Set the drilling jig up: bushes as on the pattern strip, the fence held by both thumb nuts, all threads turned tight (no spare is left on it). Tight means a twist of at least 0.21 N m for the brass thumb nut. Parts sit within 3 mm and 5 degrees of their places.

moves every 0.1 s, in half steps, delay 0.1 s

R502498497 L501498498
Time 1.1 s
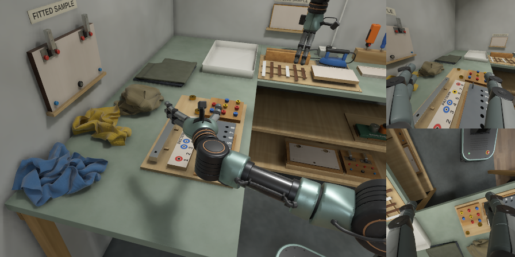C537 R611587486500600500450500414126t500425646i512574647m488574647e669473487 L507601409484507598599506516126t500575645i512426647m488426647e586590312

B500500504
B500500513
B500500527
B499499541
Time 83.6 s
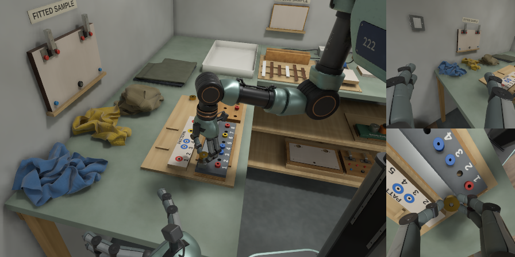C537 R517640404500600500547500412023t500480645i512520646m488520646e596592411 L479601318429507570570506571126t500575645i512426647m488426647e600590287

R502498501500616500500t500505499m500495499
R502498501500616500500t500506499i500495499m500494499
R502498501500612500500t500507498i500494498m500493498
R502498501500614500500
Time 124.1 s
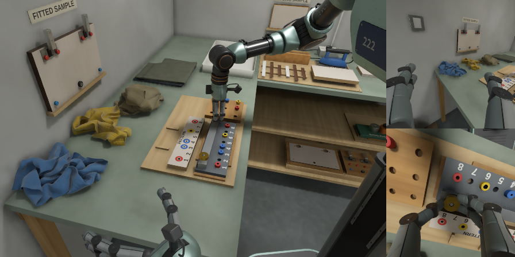C537 R531640457500600500489500401024t500480645i512520646m488520646e606564477 L479601318429507570570506571126t500575645i512426647m488426647e600590287

R503498499500612500500t500506498
R503498499500614500500
R503496499500614500500t500506498i500495499m500494498
R503496499500614500500
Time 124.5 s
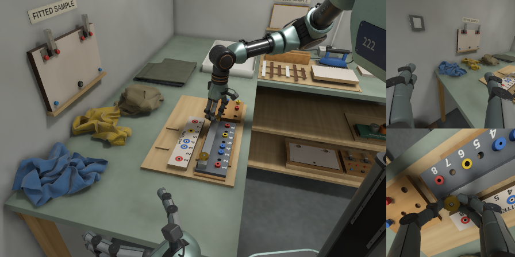C537 R531640457501600500421500439023t500480645i512520646m488520647e606564477 L479601318429507570570506571126t500575645i512426647m488426647e600590287

R503498499500614500500t500507498m500493498
R503498499502614501500i500494498
R503496499502616501500
R503496499500616500500
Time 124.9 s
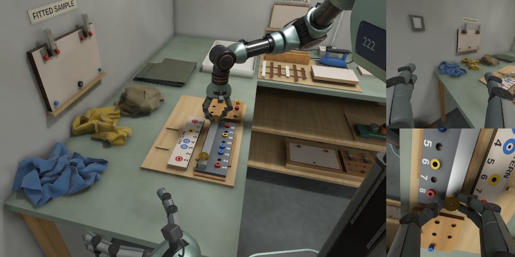C537 R531640457500600500401500516023t500480645i512520646m488520647e606564477 L479601318429507570570506571126t500575645i512426647m488426647e600590287

R503498499500614500500
R503498499500614500500
R503496499500616500500
R503496499500616500500
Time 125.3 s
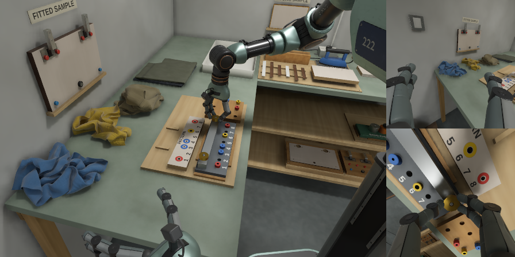C537 R530640456500600500444500583023t500480645i512520646m488520647e606564477 L479601318429507570570506571126t500575645i512426647m488426647e600590287

R503496499500614500500
R503496499500614500500
R503496499500614500500
R503496499500612500500
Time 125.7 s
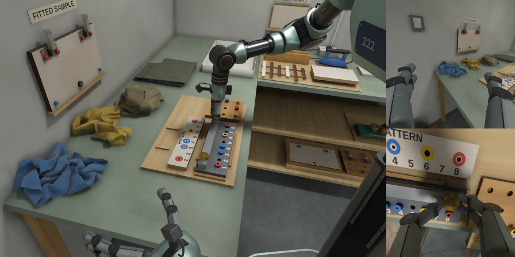C537 R530640457500600500523501597023t500480645i512520646m488519646e606565477 L479601318429507570570506571126t500575645i512426647m488426647e600590287

R503496499500614500500
R503496499500608500500
R503496499501570498500
hold
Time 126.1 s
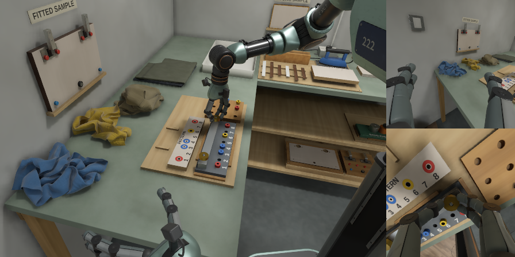C537 R530640457500600500583500555023t500480645i512519646m488519646e606565477 L479601318429507570570506571126t500575645i512426647m488426647e600590287

R503496499500506500500
hold
hold
R504496498502494501500t500506498i500497499m500496499
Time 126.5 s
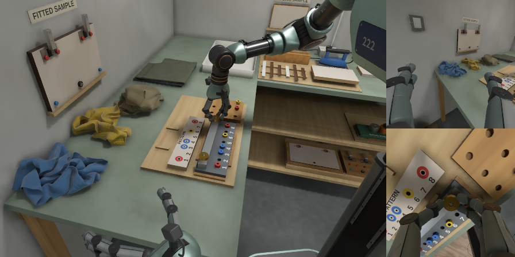C537 R530640457500600500587500550023t500480645i512519646m488519646e606565477 L479601318429507570570506571126t500575645i512426647m488426647e600590287

R504494498502482501500t500502500i500499500m500499500
R504494498500444500500t500499500i500501500m500501500
R504492498500408500500t500498500i500502500m500502500
R504494498500386500500t500497500i500503500m500504500
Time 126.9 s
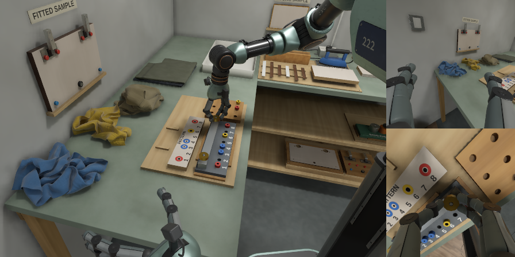C537 R530640457500600500570500572025t500478646i512521646m488520647e606564477 L479601318429507570570506571126t500575645i512426647m488426647e600590287

R504496498500386500500t500497500i500503500
R503498499500384500500m500503500
R503498499500384500500m500502500
R503498499500382500500i500501500
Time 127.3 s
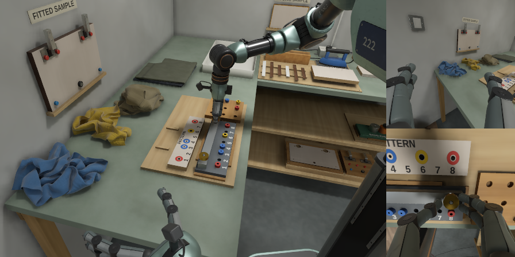C537 R531639457500600500495500600032t500475646i512523646m488524647e606564477 L479601318429507570570506571126t500575645i512426647m488426647e600590287

R503498499500384500500t500499500
R504498500500382500500
R504498500500384500500i500501501
R503498499500384500500
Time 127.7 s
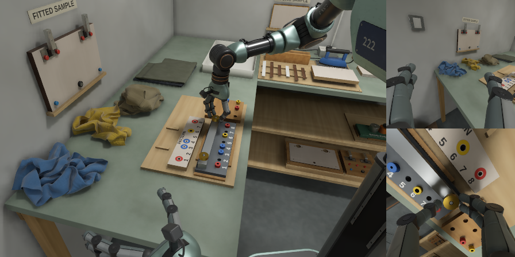C537 R531639457500600500423500563033t500474646i512524646m488525647e606564478 L479601318429507570570506571126t500575645i512426647m488426647e600590287

R502498501500384500500i500501500
R502498501500384500500
R502496501500382500500
R502496501500384500500
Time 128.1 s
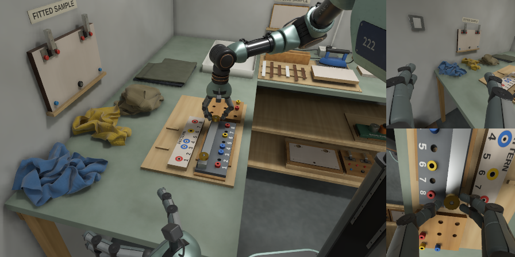C537 R531639457500600500401500486034t500474646i512525647m488525647e606564478 L479601318429507570570506571126t500575645i512426647m488426647e600590287

R502498501500384500500
R501498498500386500500
R501498498500384500500
R500498500500384500500
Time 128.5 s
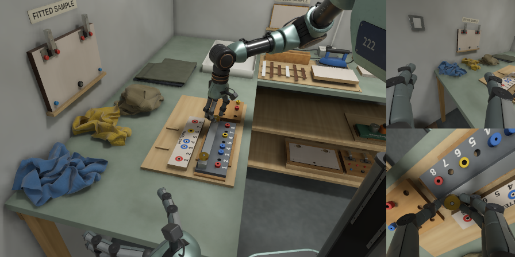C537 R531639457500600500444500417034t500474646i512525646m488525647e606564478 L479601318429507570570506571126t500575645i512426647m488426647e600590287

R500498500500384500500
R501498498500384500500
R501498498500384500500
R501498498500382500500
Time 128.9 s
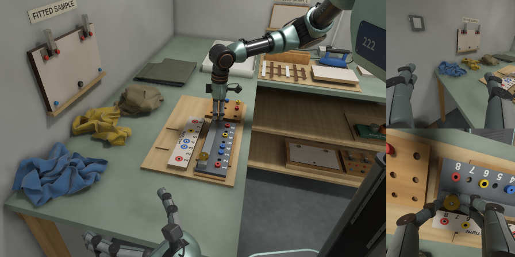C537 R530639457500600500523500403034t500474646i512525646m488525647e605564477 L479601318429507570570506571126t500575645i512426647m488426647e600590287

R501500498500382500500
R501500498500382500500
R501500498500384500500
R502500497500384500500
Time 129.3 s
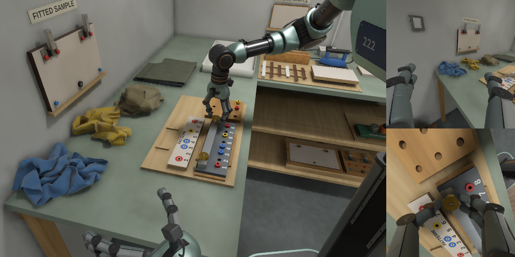C537 R530640457500600500588500452034t500474646i512525646m488525647e605565477 L479601318429507570570506571126t500575645i512426647m488426647e600590287

R502500497500390500500
R503498499500428500500
R503498499
R503498499
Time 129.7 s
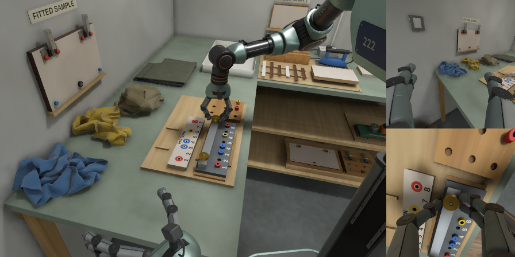C537 R530640457500600500599500513034t500474646i512525646m488525647e605565477 L479601318429507570570506571126t500575645i512426647m488426647e600590287

hold
Rt500505500i500496500m500495500
R501498498500504500500t500506500i500495500m500494500
R503498499500510500500
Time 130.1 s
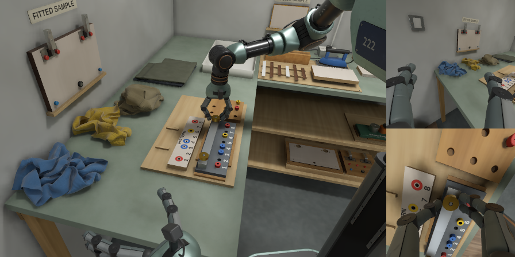C537 R530640457500600500599500512028t500477646i512523647m488522647e605565476 L479601318429507570570506571126t500575645i512426647m488426647e600590287

R503498499500520500500t500502499i500499500m500499499
R503498499500534500500t500504498i500499499m500497498
R503498499502566501500t500508497i500497499m500495498
R502498501502594501500t500509497i500495498m500494498
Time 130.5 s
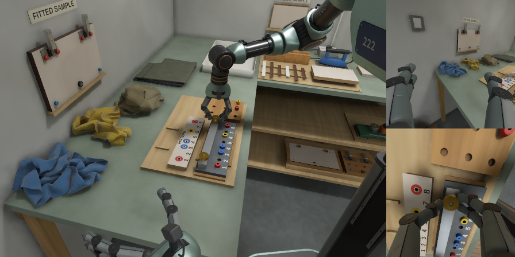C537 R530640457500600500599500484024t500479645i512520646m488520646e605565476 L479601318429507570570506571126t500575645i512426647m488426647e600590287

R503498502500608500500
R504498500500614500500i500495499m500494499
R504498500500616500500
R504496500500614500500
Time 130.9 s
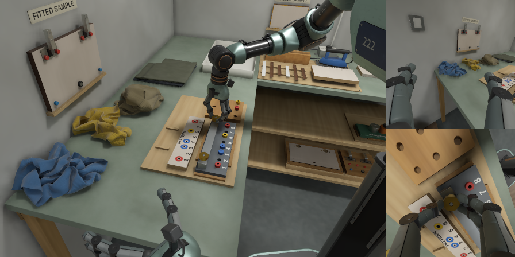C537 R530640457501600500558500418023t500480645i512520646m488519646e605565477 L479601318429507570570506571126t500575645i512426647m488426647e600590287

R504498500500614500500
R504498500500614500500
R505498499500614500500
R505498499502616501500
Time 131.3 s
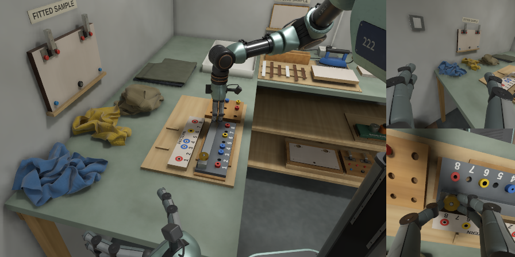C537 R530640457501600500480500402023t500480645i512520646m488520646e606564477 L479601318429507570570506571126t500575645i512426647m488426647e600590287

R505498499500614500500
R504498498500616500500
R504498498500616500500
R504498498500614500500
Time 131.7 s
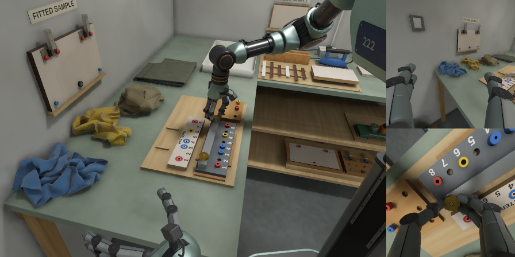C537 R531640457500600500415500447023t500480645i512520646m488520646e606564477 L479601318429507570570506571126t500575645i512426647m488426647e600590287

R504498498500614500500
R504498498500616500500
R504498498500616500500
R502498497500614500500
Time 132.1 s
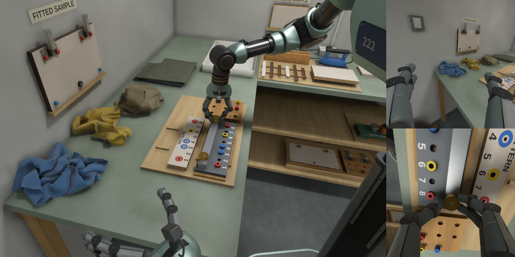C537 R531640457500600500403500525023t500480645i512520646m488520646e606564477 L479601318429507570570506571126t500575645i512426647m488426647e600590287

R501498498500616500500
R501498498500616500500
R501498498500612500500
R501498498500614500500
